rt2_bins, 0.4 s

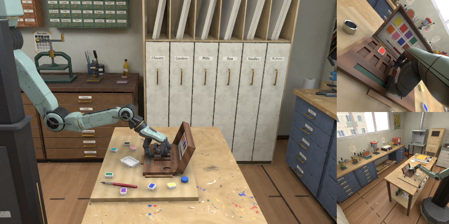R -9 -662 39, -17 -6 -98, -1 -100 6, 15, tips 22 33 128, 23 79 131, 8 54 76, -14 51 67. Base. Camera -1185 -665 713, 94 -4 -35, -3 -100 1

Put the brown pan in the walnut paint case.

0 128 128 127 128 128 128 220 128 126 129 127 133 129 128 128 128 128 128 128 128 128 128
